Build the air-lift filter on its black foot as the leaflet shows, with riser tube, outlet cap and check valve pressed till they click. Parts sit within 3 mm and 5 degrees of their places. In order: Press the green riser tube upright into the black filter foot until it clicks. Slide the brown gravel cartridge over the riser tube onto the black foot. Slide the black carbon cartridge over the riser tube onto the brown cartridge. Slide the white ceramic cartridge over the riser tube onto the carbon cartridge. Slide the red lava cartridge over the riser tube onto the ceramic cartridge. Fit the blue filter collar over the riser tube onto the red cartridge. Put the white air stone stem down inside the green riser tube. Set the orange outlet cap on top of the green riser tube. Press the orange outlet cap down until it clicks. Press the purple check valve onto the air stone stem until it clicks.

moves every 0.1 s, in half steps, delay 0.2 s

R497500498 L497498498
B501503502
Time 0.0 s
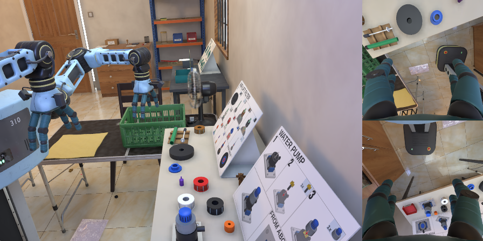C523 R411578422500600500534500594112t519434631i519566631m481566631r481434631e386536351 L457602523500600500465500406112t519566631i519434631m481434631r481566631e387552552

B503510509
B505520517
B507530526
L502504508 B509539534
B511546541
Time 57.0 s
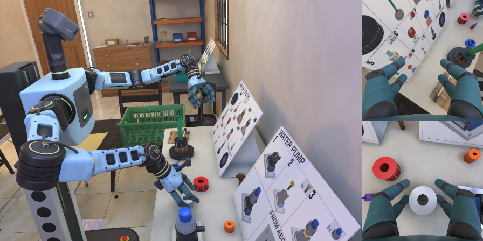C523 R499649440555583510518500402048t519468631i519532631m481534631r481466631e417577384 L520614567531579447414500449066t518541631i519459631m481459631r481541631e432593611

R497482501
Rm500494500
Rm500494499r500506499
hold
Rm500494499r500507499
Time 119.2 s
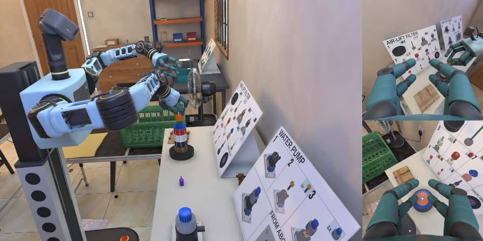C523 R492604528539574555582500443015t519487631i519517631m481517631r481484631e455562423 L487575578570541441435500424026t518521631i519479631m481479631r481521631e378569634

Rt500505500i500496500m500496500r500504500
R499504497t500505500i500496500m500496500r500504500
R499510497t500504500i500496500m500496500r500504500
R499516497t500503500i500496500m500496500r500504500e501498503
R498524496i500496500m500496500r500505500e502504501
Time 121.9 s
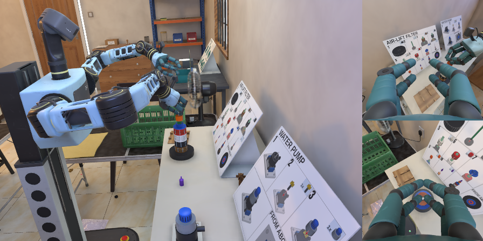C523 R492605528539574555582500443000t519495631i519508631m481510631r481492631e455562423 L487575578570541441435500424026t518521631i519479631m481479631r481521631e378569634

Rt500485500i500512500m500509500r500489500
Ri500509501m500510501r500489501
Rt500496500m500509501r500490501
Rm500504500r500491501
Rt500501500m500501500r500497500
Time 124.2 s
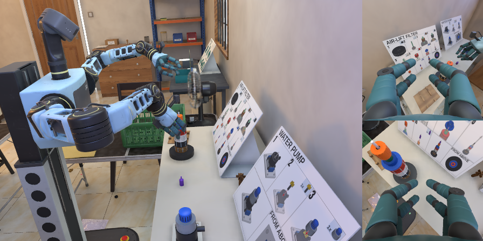C523 R490620491538586535567501425016t519484631i519515631m481516631r481484631e441567400 L487575578569541441435500424026t518521631i519479631m481479631r481521631e378569634

R510592399485522517500e476528474 Le506508501
R511584425490516513500e486524485
R511568453493510508500
R506544478495506504500
R503522490
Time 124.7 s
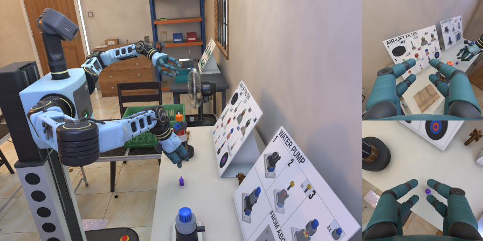C523 R492638472532592522555501417017t519484631i519516631m481516631r481484631e436572395 L487575578570541441435500424026t518521631i519479631m481479631r481521631e378570634

hold
R498502499
hold
hold
hold
hold
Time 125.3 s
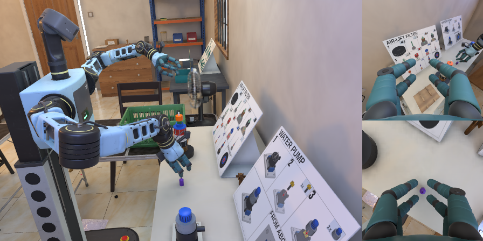C523 R493642470532593520554500416017t519484631i519516631m481516631r481484631e437573395 L487575578570541441435500424026t518521631i519479631m481479631r481521631e378570634

R497498501
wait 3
R507512504
R512526507t500505500i500495500m500495500r500504500
R514536508
R510536506t500505500i500495500m500495500r500504500
R503526502t500505500i500495500m500495500r500504500
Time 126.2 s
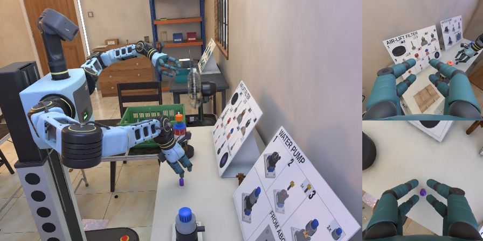C523 R494645471531593520554500416010t519487631i519513631m481513631r481487631e439574397 L487575578570541441435500424026t518521631i519479631m481479631r481521631e378570634

Rt500505500i500495500m500495500r500504500
Rt500505500i500495500m500495500r500504500
Rt500504500i500495500m500495500r500504500
Rt500502499i500497499m500496498r500503499
Rt500504497i500493496m500492495r500508496
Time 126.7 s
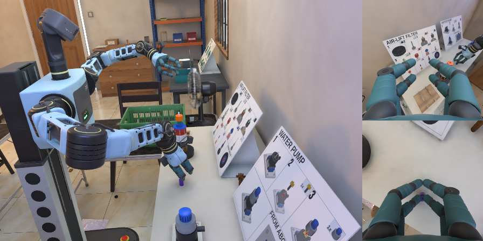C523 R495648472532593520554500416000t519494631i519508631m481508632r481490631e440575398 L487575578570541441435500424026t518521631i519479631m481479631r481521631e378570634

Rt500502498i500496497m500495497r500504497
R498498499i500497498r500504498
R498484499
R498468499
R498456499
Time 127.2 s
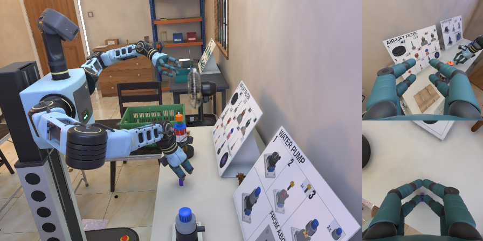C523 R495648472531593520554500416000t519494630i519507630m481507631r481491631e439575398 L487575578570541441435500424026t518521631i519479631m481479631r481521631e378570634

R498456499
R498468499
hold
hold
hold
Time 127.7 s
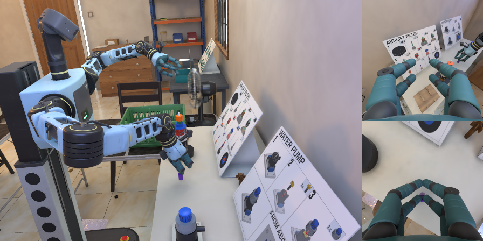C523 R495641472532593520554500416000t519494630i519507630m481507631r481491631e438573397 L487575578570541441435500424026t518521631i519479631m481479631r481521631e378570634

hold
R498476511500498500500
R498450524500494500500e511474513
R496424551500490500500
R495410576500484500500
R495404596500480500500
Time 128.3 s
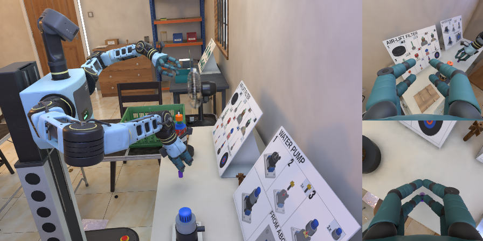C523 R495637474531593520555500416000t519494630i519507630m481507631r481491631e440570398 L487575578570541441435500424026t518521631i519479631m481479631r481521631e378570634

R494402605500478500500
R493400607500476500500
R493398607500476500500
R493394607500476500500e537450584
R493394607500476500500e532450588
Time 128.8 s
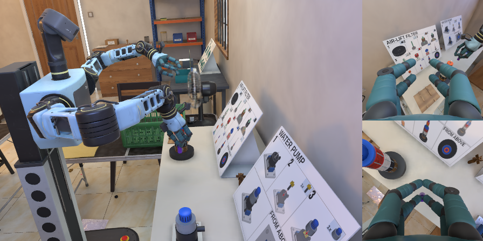C523 R495620490528593523564500423000t519494630i519507630m481507631r481491631e447564408 L487575578570541441435500424026t518521631i519479631m481479631r481521631e378570634

R492398609500476500500e528452595
R493404612500478500500e525460600
R493418616502478501500e521466607
R491434615503480499500
R492470590503484499500
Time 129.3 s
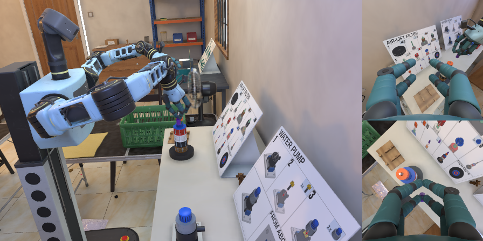C523 R494599514523593527577499436000t519494630i519507630m481507631r481491631e455553430 L487575578570541441435500424026t518521631i519479631m481479631r481521631e378570634

R494502559
R497518529
hold
hold
hold
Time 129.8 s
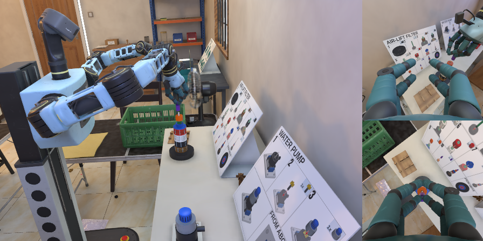C523 R493595529521593529582500442000t519494630i519507630m481507631r481491631e457553441 L487575578570541441435500424026t518521631i519479631m481479631r481521631e378570634

hold
hold
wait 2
R499498495
hold
hold
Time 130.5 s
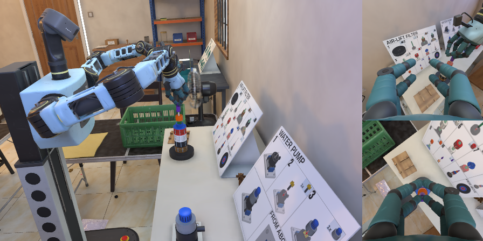C523 R494595529521593530582500442000t519494630i519507630m481507631r481491631e457553441 L487575578570541441435500424026t518521631i519479631m481479631r481521631e378570634

hold
R498502496
R498506496
R498508496
R499508497
R499508497
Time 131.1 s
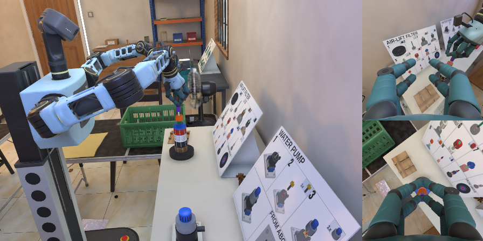C523 R494596529521593530582500442000t519494630i519507630m481507631r481491631e457553440 L487575578570541441435500424026t518521631i519479631m481479631r481521631e378570634

R498508499
hold
hold
hold
R499508497
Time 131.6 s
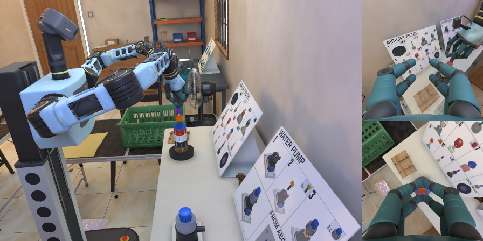C523 R494597529521593530582500442000t519494630i519507630m481507631r481491631e457554440 L487575578570541441435500424026t518521631i519479631m481479631r481521631e378570634

R498514499
R498520499
R498524499
R498528499
R498530499
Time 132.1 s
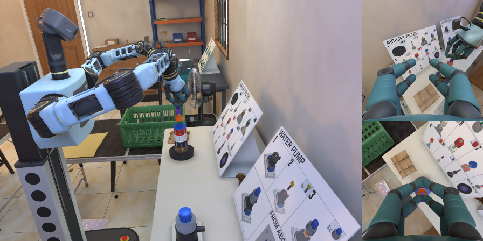C523 R494598529521593530582500442000t519494630i519507630m481507630r481491630e457554440 L487575578570541441435500424026t518521631i519479631m481479631r481521631e378570634

hold
hold
R501520498
R501518498
R501512498
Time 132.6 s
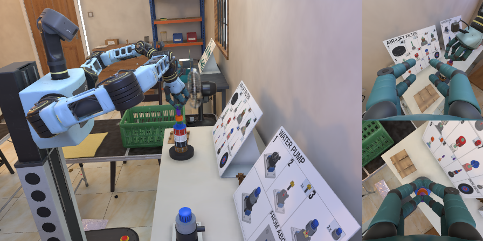C523 R493600529521593530582500442000t519494630i519507630m481508630r481491630e458555440 L487575578570541441435500424026t518521631i519479631m481479631r481521631e378570634

R501504498
R501496498
R498490499
R498490499
hold
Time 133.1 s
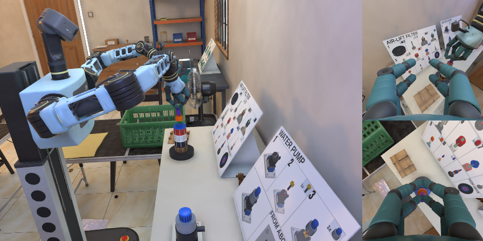C523 R494600529521593529582500442000t519494630i519507630m481507630r481491630e458555440 L487575578570541441435500424026t518521631i519479631m481479631r481521631e378570634

hold
hold
hold
hold
R498500496
R498502496
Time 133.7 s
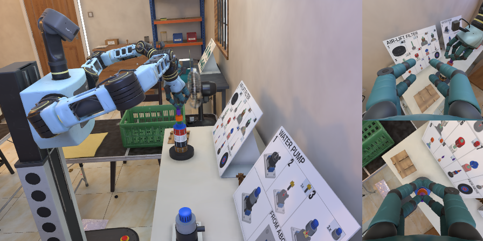C523 R494599529521593530582500442000t519494630i519507630m481507631r481491631e457555440 L487575578570541441435500424026t518521631i519479631m481479631r481521631e378570634

Rt500499500i500500499m500499499r500501499
Rt500493500i500506500m500505500r500496500
Rt500490501i500510501m500510501r500493501
Rt500491501m500510501r500492501
Rm500506500r500495500
hold
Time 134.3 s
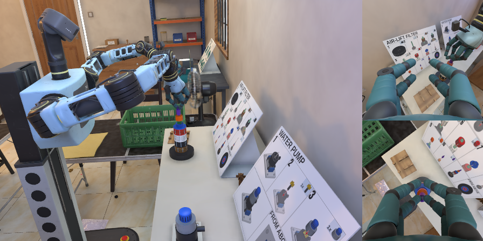C523 R494599529521593530582500442011t519486631i519513631m481513631r481487631e457555440 L487575578570541441435500424026t518521631i519479631m481479631r481521631e378570634

hold
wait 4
R492476491
R488450481e490474490
R479416472
R474396464
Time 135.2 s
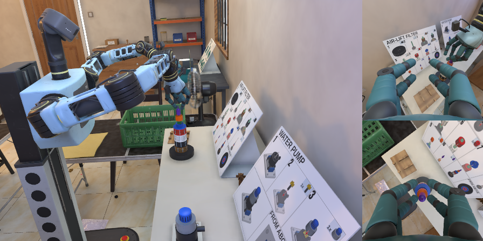C523 R493598529521593530582500442018t519483631i519517631m481517631r481483631e457554439 L487575578570541441435500424026t518521631i519479631m481479631r481521631e378570634

R473400466
R478418471
R486448480
R493472489
hold
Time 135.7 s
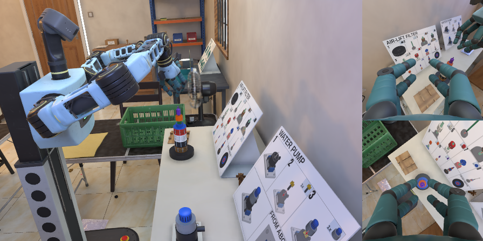C523 R489581523522593530582500442018t519483631i519517631m481517631r481483631e454547436 L487575578570541441435500424026t518521631i519479631m481479631r481521631e378570634

hold
hold
hold
hold
hold
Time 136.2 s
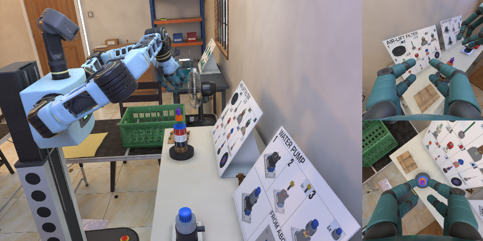C523 R489578522521593530582500442018t519483631i519517631m481517631r481483631e453546436 L487575578570541441435500424026t518521631i519479631m481479631r481521631e378570634

hold
hold
hold
hold
hold
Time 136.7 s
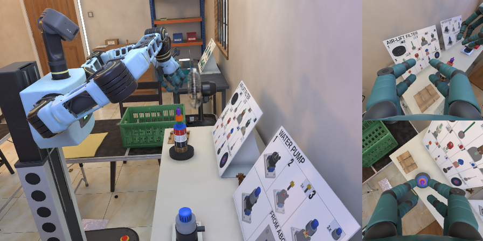C523 R489578522521593530582500442018t519483631i519517631m481517631r481483631e453546436 L487575578570541441435500424026t518521631i519479631m481479631r481521631e378570634

done
